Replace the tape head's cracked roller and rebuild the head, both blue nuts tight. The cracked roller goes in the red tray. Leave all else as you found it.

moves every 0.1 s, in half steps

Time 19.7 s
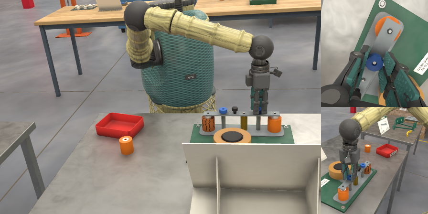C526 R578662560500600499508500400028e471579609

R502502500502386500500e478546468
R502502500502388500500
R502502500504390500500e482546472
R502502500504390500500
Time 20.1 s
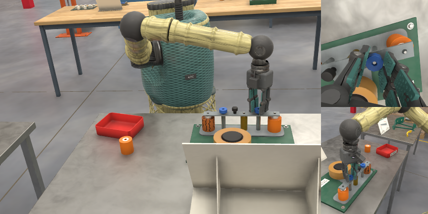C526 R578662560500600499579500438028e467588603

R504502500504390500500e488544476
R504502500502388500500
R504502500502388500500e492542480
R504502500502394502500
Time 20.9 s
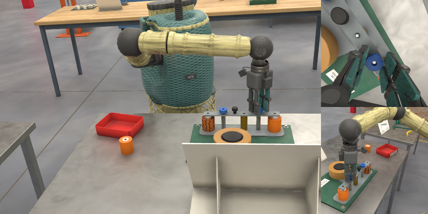C526 R578662560500600500589500545038e464599597

R500500502500580500500e506474512
R498498502498600500500e506472514
R498498500498608500500
R500500500500610500500e512462520
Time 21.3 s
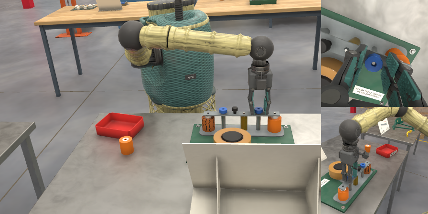C526 R578662560500600500598500478039e465593601

R502498502500610500500e512464520
R500498500498608500500
R500498498498608500500e514464522
R500498500500610500500
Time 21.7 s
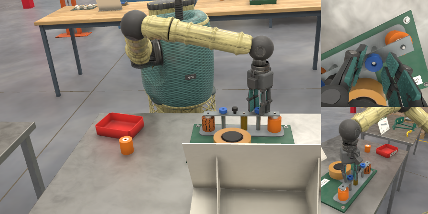C526 R578662560500600500551500414039e468585605

R500500500500610500500
R500498500498610500500e520458530
R500496502498612500500
R500498500500614500500e526458534
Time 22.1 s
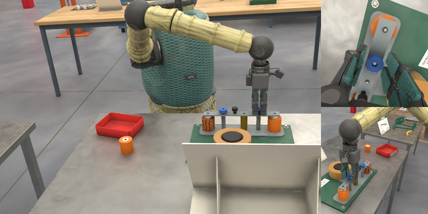C526 R578662561500600500471500404039e473576612

R500498500498616500500
R500500500498618500500e534458540
R500498500498614500500
R500498500500582500500
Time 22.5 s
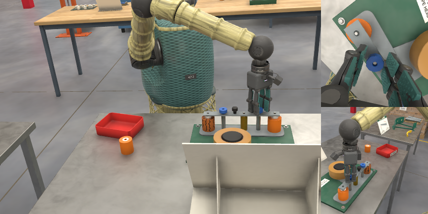C526 R578662560500600500408500460039e481567620

R500498500500542500484
R500500500500492500500e490506492
R500500500500450500500e476520476
R500502502500416500500
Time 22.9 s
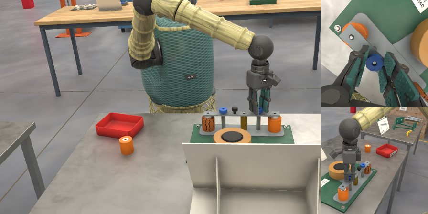C526 R578662560500600500408500461029e481567620

R502502502502394500500
R502502502502384500500e464546458
R502502502502384500490
R502502500502384500500e466550460
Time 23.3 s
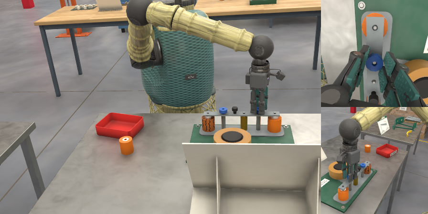C526 R578662560500600499464499407029e474574613

R502502500502384500500
R502502500502386500500e474548466
R502502500504386500500
R502502500504388500500e482546470
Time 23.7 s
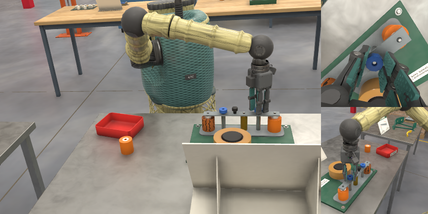C526 R578661561500600499546499411029e468584606

R502502500504390500500
R502502500502388500500e488542476
R502502500502388502500e490546476
R504502500502388502500
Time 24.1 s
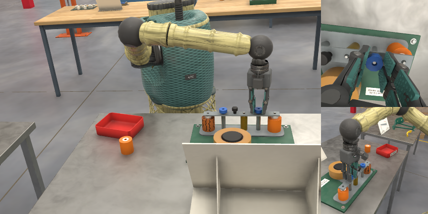C526 R577661561500600499596499473029e465592601

R504504500502390502500e496540480
R504504500500392502500
R504504500500418500500
R504504500500450500500e500520492
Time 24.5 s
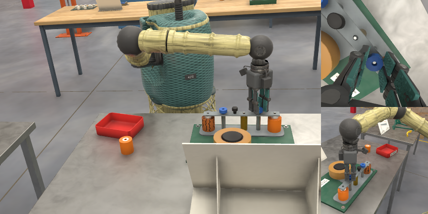C526 R577661560500600500590500544029e463598598

R504504500500478500500
hold
hold
R502500500500500500500
hold
